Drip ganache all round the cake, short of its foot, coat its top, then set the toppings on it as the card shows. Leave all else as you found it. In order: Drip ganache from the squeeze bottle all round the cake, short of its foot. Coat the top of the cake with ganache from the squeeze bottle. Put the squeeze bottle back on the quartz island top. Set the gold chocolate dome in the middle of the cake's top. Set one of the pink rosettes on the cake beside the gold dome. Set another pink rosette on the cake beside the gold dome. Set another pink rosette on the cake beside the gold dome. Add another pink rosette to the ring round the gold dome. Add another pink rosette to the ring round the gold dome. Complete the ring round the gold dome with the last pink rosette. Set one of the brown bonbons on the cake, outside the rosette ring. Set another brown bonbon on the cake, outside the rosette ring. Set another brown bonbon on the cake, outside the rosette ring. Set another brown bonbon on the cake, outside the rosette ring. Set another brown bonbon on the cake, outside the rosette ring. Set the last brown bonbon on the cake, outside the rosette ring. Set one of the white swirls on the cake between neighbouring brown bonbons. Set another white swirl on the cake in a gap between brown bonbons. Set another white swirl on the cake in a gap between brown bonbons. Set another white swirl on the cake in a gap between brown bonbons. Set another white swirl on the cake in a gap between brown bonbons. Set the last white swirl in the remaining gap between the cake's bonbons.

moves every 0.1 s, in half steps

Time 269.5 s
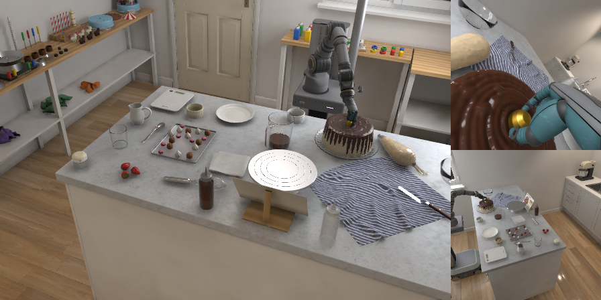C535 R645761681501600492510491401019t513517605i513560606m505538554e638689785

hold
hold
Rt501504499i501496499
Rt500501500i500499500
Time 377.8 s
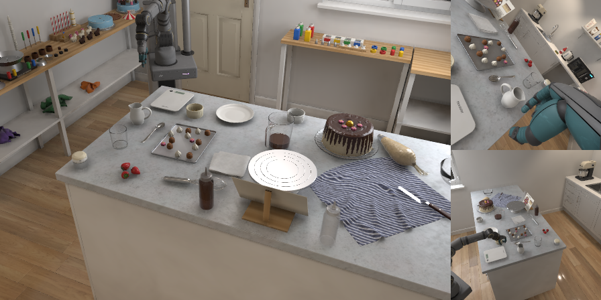C535 R395731775500600500493500400017t513519605i513560606m506536562e408687878

B488460513
B489464512
B491467511
B492471510
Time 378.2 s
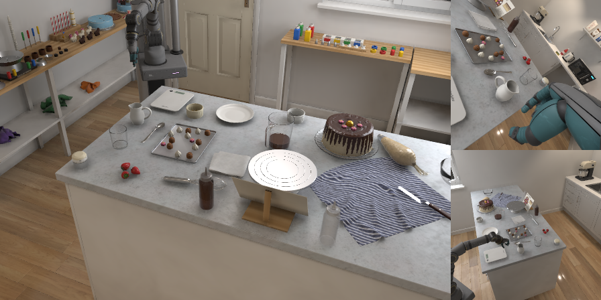C535 R383731776500600500497500400017t513519605i513560606m506536562e393687880

B493476508
B493480507
B495484506
B496488504
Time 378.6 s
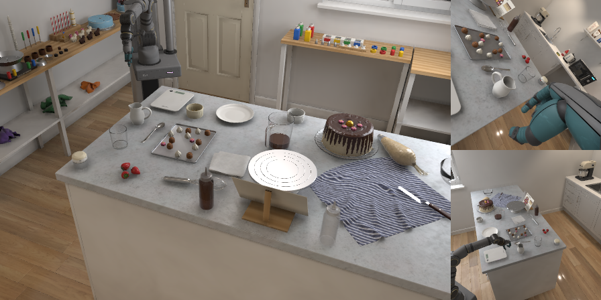C535 R377731777500600500499500400017t513519605i513560606m506536562e385687880

B498492502
hold
hold
hold
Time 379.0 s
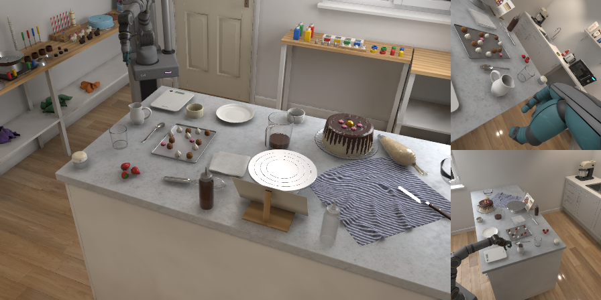C535 R376731776500600500500500400017t513519605i513560606m506536562e383687880

hold
hold
hold
B501497502
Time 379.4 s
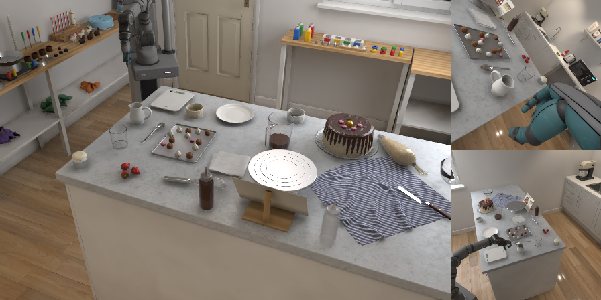C535 R376731777500600500500500400017t513519605i513560606m506536562e383687880

B503492506
B506485512
B508479517
B511473522
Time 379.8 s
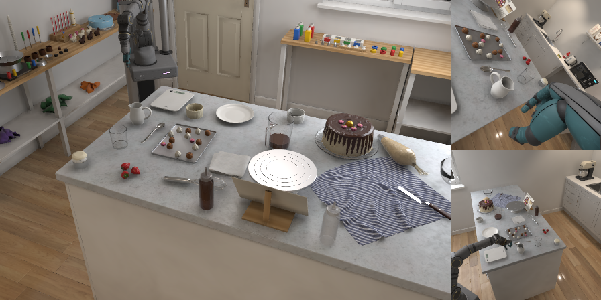C535 R376731773500600500503500400017t513519605i513560606m506536562e380687877

B513468526
B516462531
B518457535
B520452539
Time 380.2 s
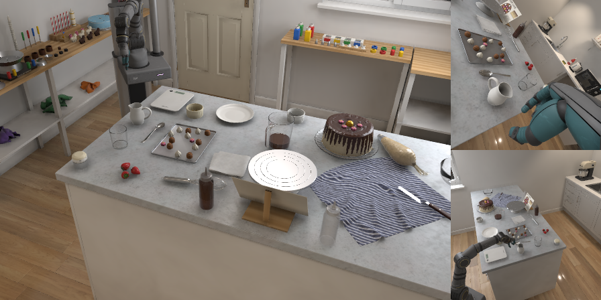C535 R376731764500600500512500401017t513519605i513560606m506536562e371687867

B522447543
B524443546
B526441549
B527438551
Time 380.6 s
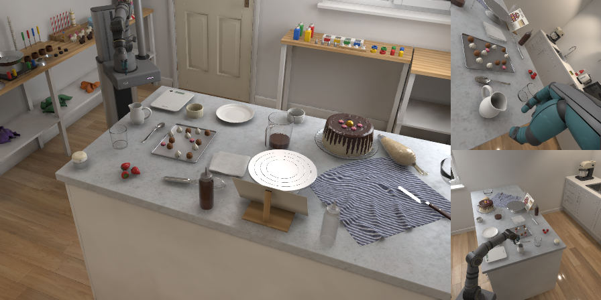C535 R378731749500600500525500403017t513519605i513560606m506536562e359687851

B528435553
B529433555
B530433556
B530432556
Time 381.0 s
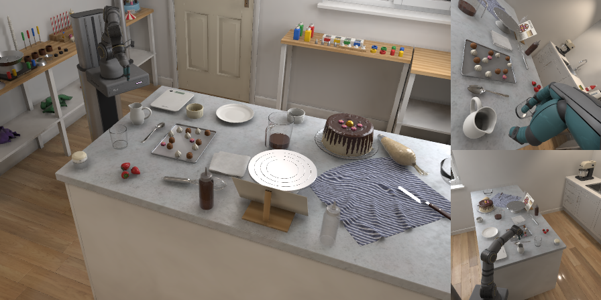C535 R383731732500600500540500408017t513519605i513560606m506536562e348687829

B530432556
B530432556
B529433555
B528435554
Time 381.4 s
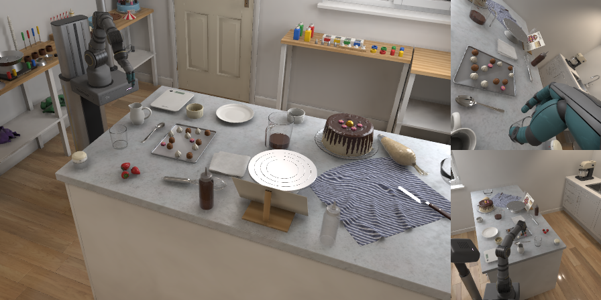C535 R391731715500600500555500416017t513519605i513560606m506536562e340687806

B527437552
B526440550
B525443547
B523446544
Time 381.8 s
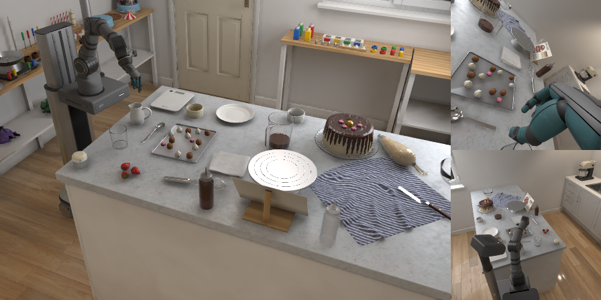C535 R400731702500600500567500425017t513519605i513560606m506536562e336687784

B521451540
B518456536
B516461532
B514466528
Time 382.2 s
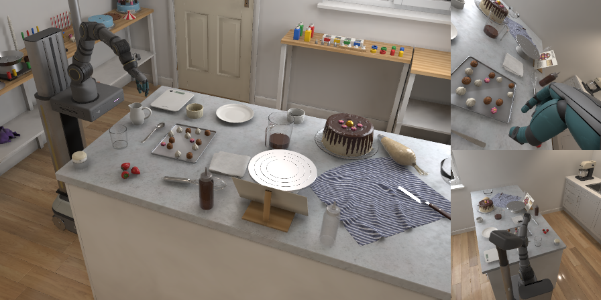C535 R408731693500600500574500433017t513519605i513560606m506536562e336687767

B512471523
B509477518
B506484513
B504491508
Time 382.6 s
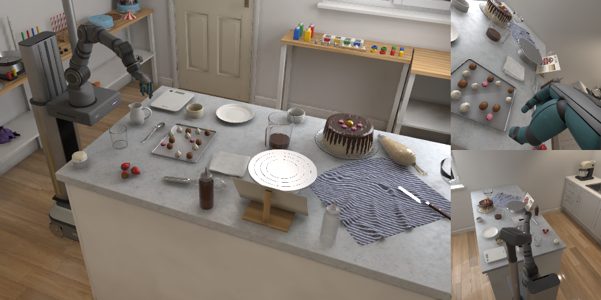C535 R413731688500600500578500437017t513519605i513560606m506536562e336687759

hold
hold
hold
hold
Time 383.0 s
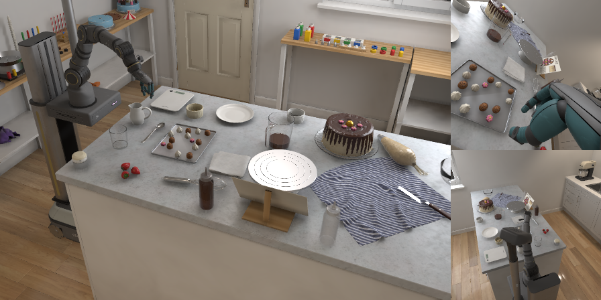C535 R414731689500600500578500438017t513519605i513560606m506536562e337687758

hold
R512516488500506500500t500499500
R525536478500512500500
R539564465500526500500
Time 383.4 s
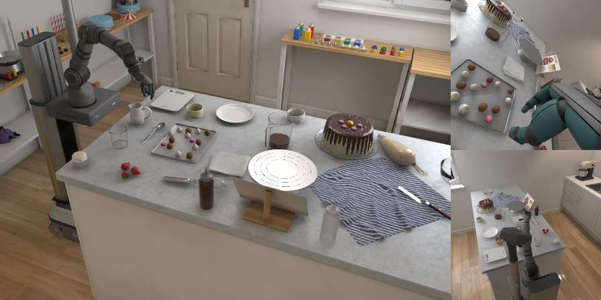C535 R415733687500600500577500436017t513518605i513560606m506536562e338688758

R549586458500538500500
R551606458500548500500
R548618461500556500500
R539626465497560499500
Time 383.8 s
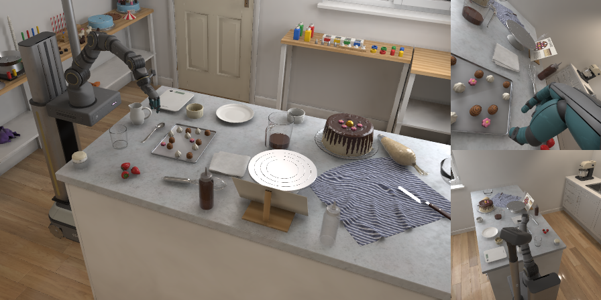C535 R422748681499600501560501420018t513518604i513560606m506536562e350696755

R532630473497562499500
R523630479497558499500
R517626484497550499500
R511608491497538499500
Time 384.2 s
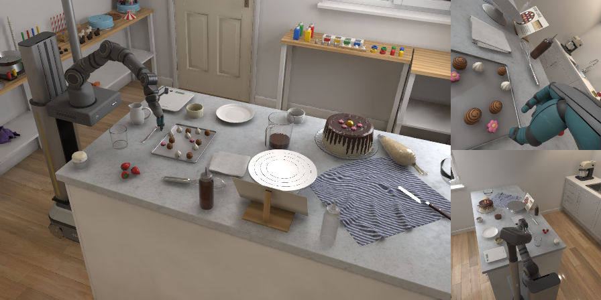C535 R427768677500600501532501405018t513518604i513560606m506536562e362709756

R504584494498528501500
R501552497500516500500
R499528498
hold
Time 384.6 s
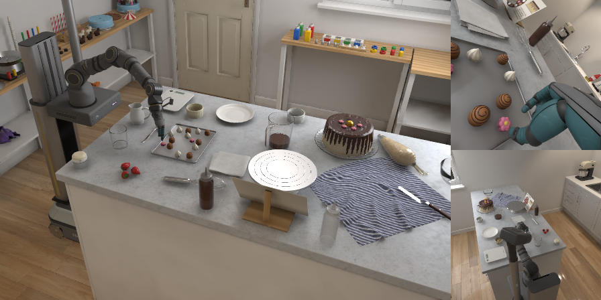C535 R428779677500600500521500402018t513518604i513560606m506536562e366716757

hold
hold
hold
R503524501
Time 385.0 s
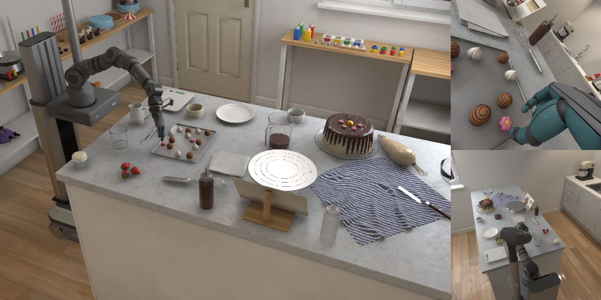C535 R428780677500600500521500402018t513518604i513560606m506536562e366716757

R504546500
R504556500
R504546500
R502528499
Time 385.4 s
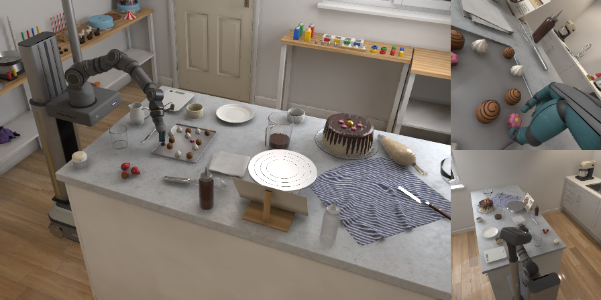C535 R428787677500600500521500402018t513518604i513560606m506536562e368719756

hold
hold
hold
R500500500
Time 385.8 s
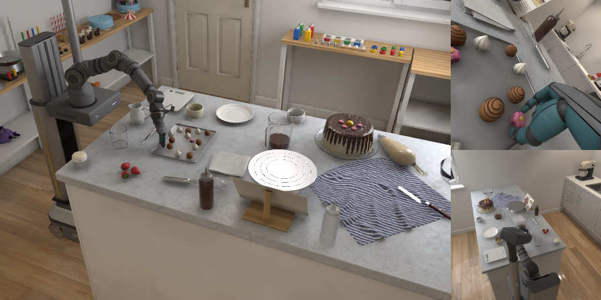C535 R428788677500600500521500402018t513518604i513560606m506536562e368720756

hold
Rt500503500i500495499
Rt500505500i500493499
Rt500505500
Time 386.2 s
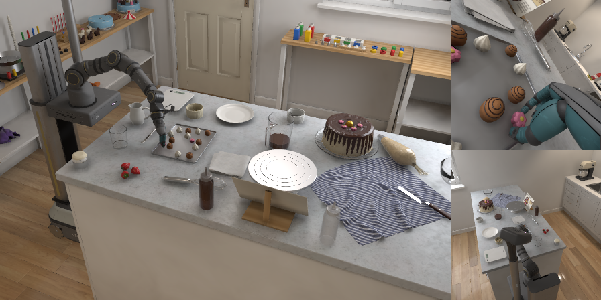C535 R428789677500600500521500402014t513520605i513557605m506536562e368720756

Rt500505500i500495500
Rt500501500i500499500
Rt501505499i501495499m500500499
Rt500506498i501494498m500500497
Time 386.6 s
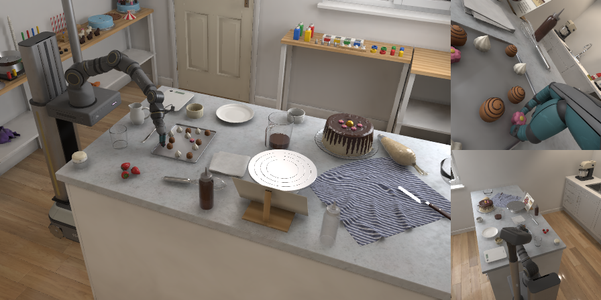C535 R428788677500600500521500402011t513522605i513555605m506536562e368720756

Rt500508498i501492498
Rm500500497
Rm500500497
hold
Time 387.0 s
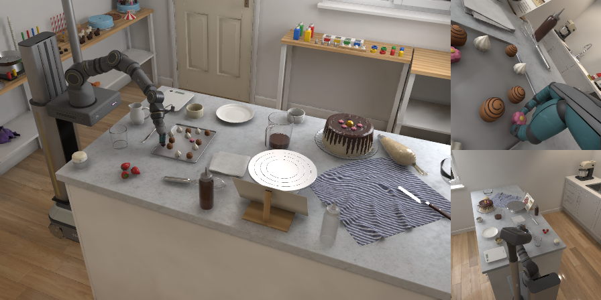C535 R428789677500600500521500402010t513522604i513554605m506536559e368720756

Rm500500497
hold
R500496500
R499478498m500501498
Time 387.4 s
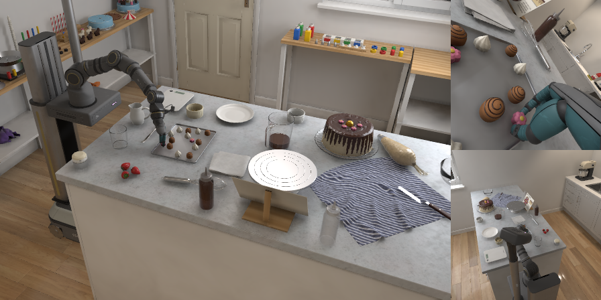C535 R428788677500600500521500402010t512522604i513554605m506536556e368720756

R498452501
R499420507500498500500
R500396520500494500500
R502384543500486500500
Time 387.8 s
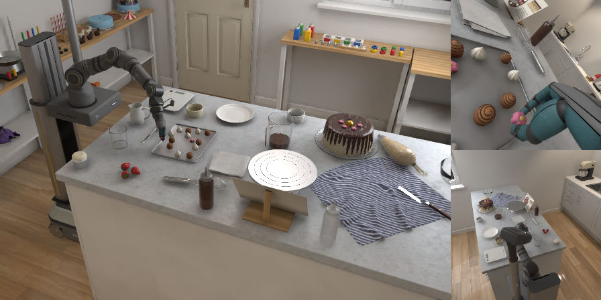C535 R429779678500600500522500402011t512522604i513554605m506537554e366715757

R501384565500476500500
R500396590500466500500e449420558
R501406605500458500500e441418559
R501418616500452500500
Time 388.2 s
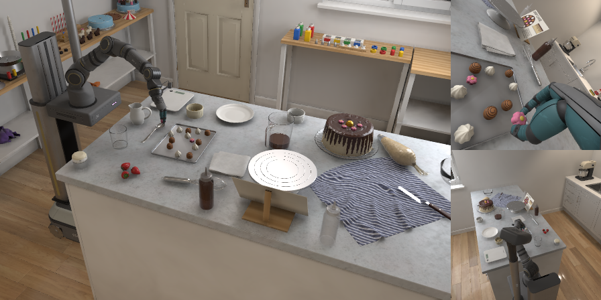C535 R429762690500600500537500407011t512522604i513554605m506537554e359703765

R502426622501448502500
R502436626501444502500
R503442630501440502500
R502446633502436499500
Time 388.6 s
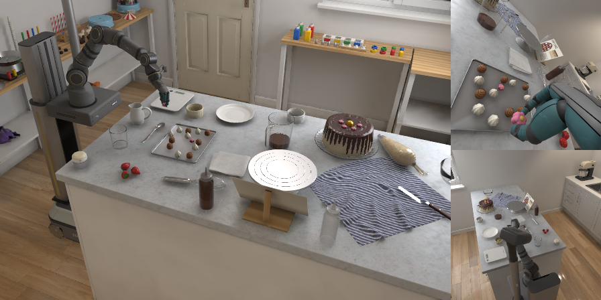C535 R429751709500600499562500421011t512522604i513554605m506537554e347692772

R503450634502436499500
R503452634503434501500
R503456634501434502500
R504458636501434502500
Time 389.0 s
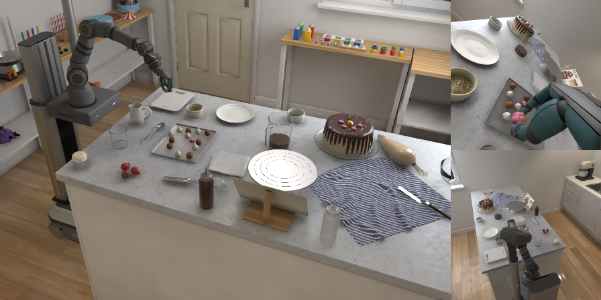C535 R430743730500600500585500448011t512522604i513554605m506537554e335685772

R504460636500436500500
R503464639502438499500
R503466639502440499500
R503468639502444499500
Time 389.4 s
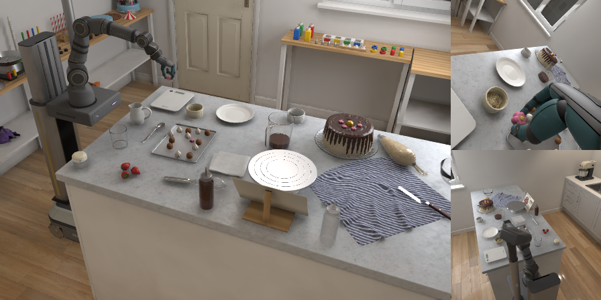C535 R431738752500600500598500479011t512522604i513554605m506537554e328683772

R505470638500448500500
R504472636500452500500
R503474630501458502500
R502480613503468501500
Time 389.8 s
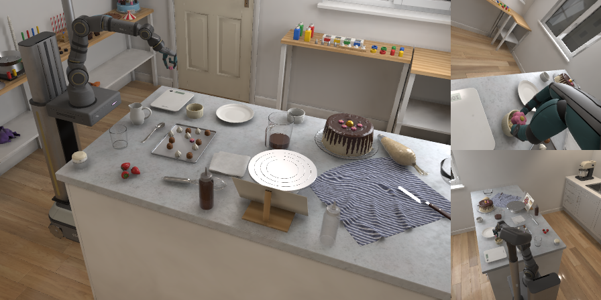C535 R431733774500600499600500506011t512522604i513554605m506537554e327683773

R501484587503478501500
R501490556502486499500
hold
hold
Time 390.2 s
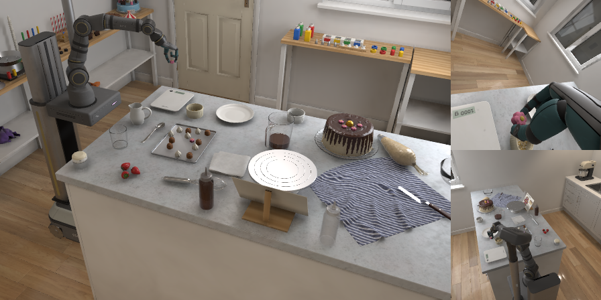C535 R431731785500600500599500516011t512522604i513554605m506537554e328683775

hold
Rt502507498
hold
hold
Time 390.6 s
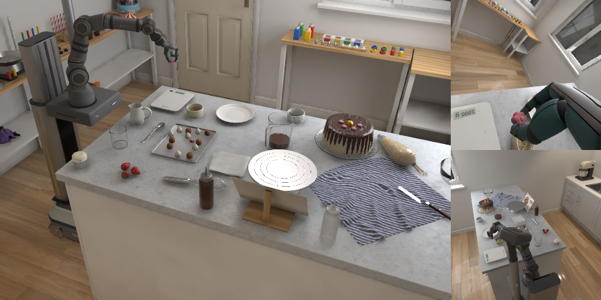C535 R431731786500600500599500517011t513522604i513554605m506537554e328683775

hold
R500498496
hold
Rt499507499
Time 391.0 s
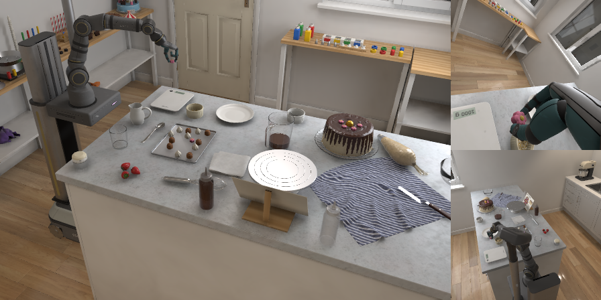C535 R431731786500600500599500517011t514523604i513554605m506537554e328683775

hold
hold
B500501499
B498506496
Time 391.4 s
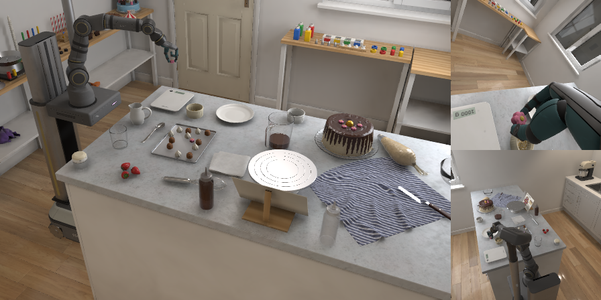C535 R431731785500600500599500517011t513522604i513554605m506537554e328683775

B496512491
B494519486
B493525481
B491531476
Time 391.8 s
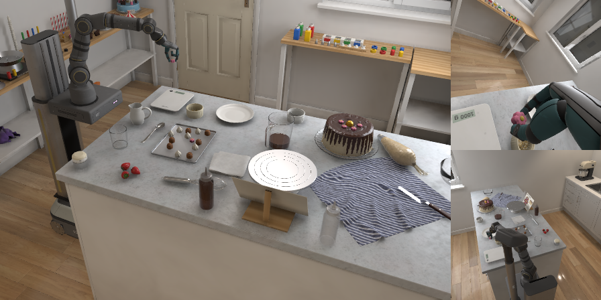C535 R432731788500600500599500513011t513522604i513554605m506537554e328683781

B489536472
R500500500 B487542468
B486547464
B485552460
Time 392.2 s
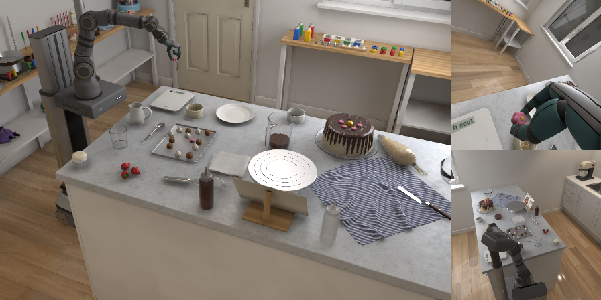C535 R435731793500600500600500504011t513522604i513554605m506537554e331683796

B484556457
B483560454
B482564451
B482567449
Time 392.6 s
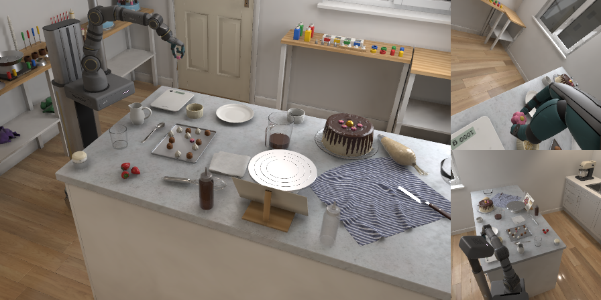C535 R439731800500600500599500490011t513522604i513554605m506537554e337683817

B482569448
B481570446
B480571445
B480572445
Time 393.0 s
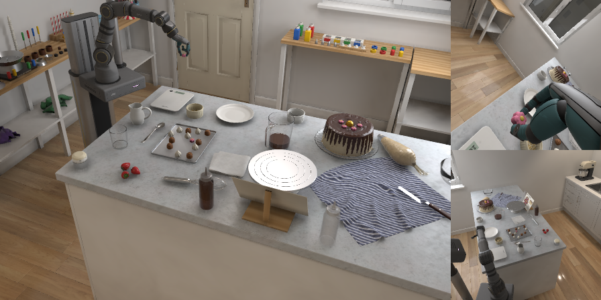C535 R446731807500600500597500474011t513522604i513554605m506537554e347683841

B481572445
B481572446
B481570447
B481568448
